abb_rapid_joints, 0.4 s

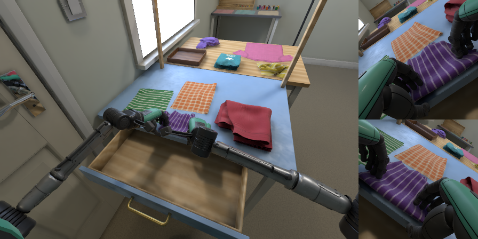R joints 61 16 -79 93 8 -66 83, 545 95 795, 21 22 -95, 97 5 22, 35, tips 15 22 124, 21 72 125, 4 72 126, -13 73 122, -28 75 109. L joints 19 39 -16 104 44 -51 8, 560 214 794, 17 -22 -96, -94 25 -22, 33, tips 15 -24 125, 21 -71 125, 4 -72 126, -12 -72 122, -27 -74 109. Torso joints 221. Base. Head 14 36. Camera 151 22 1275, 69 20 -69, 24 -97 -4
T_ROB_R: MoveAbsJ [61.3,16.1,-79.0,93.2,8.2,-66.3,82.8], vmax, fine, tool0;
T_ROB_R: g_MoveTo 35.0;
T_ROB_R: Set_thumb [15.4,21.6,124.1];
T_ROB_R: Set_index [20.9,71.6,125.5];
T_ROB_R: Set_middle [4.4,71.8,125.5];
T_ROB_R: Set_ring [-12.6,72.6,122.1];
T_ROB_R: Set_little [-27.6,74.6,109.4];
T_ROB_L: MoveAbsJ [19.0,38.9,-15.7,104.4,44.2,-50.8,8.0], vmax, fine, tool0;
T_ROB_L: g_MoveTo 33.1;
T_ROB_L: Set_thumb [15.0,-23.5,124.8];
T_ROB_L: Set_index [21.1,-71.5,125.4];
T_ROB_L: Set_middle [4.3,-71.7,125.5];
T_ROB_L: Set_ring [-12.4,-72.2,121.6];
T_ROB_L: Set_little [-27.2,-74.2,109.3];
Set_torso [221.5];
Set_base [0.0,0.0,0.0];
Set_head [14.2,35.6];

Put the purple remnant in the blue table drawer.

T_ROB_R: MoveAbsJ [60.5,16.4,-81.4,95.1,2.2,-67.3,87.5], vmax, fine, tool0;
T_ROB_R: g_MoveTo 24.1;
T_ROB_R: Set_thumb [15.4,27.3,124.1];
T_ROB_R: Set_index [21.0,66.6,125.5];
T_ROB_R: Set_middle [4.4,65.8,125.5];
T_ROB_R: Set_ring [-12.6,66.0,121.1];
T_ROB_R: Set_little [-27.6,68.1,109.4];
T_ROB_L: MoveAbsJ [15.1,39.2,-14.1,106.8,42.6,-46.9,8.5], vmax, fine, tool0;
T_ROB_L: g_MoveTo 25.6;
T_ROB_L: Set_thumb [15.1,-28.2,123.5];
T_ROB_L: Set_index [21.1,-67.5,125.4];
T_ROB_L: Set_middle [4.3,-69.2,125.3];
T_ROB_L: Set_ring [-12.4,-64.6,121.6];
T_ROB_L: Set_little [-27.7,-65.9,109.3];
